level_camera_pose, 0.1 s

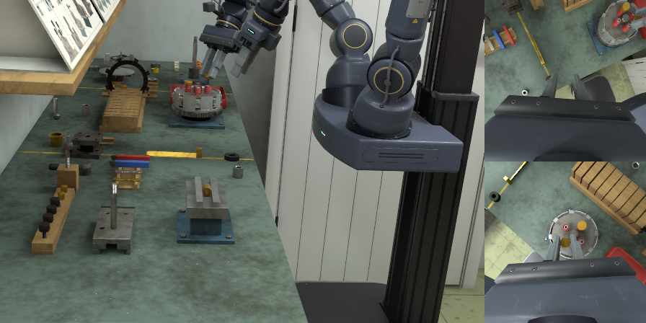R -63 376 1770, -32 87 -38, -77 0 64, 20. L 16 313 1532, -38 91 18, 42 -1 91, 30. Base. Camera 507, 2 33 94, 100 -7 0
R484594693468587462423500564020 L504578633462591518542499591030 B500500500

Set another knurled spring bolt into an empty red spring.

R484595693468586461423500564000
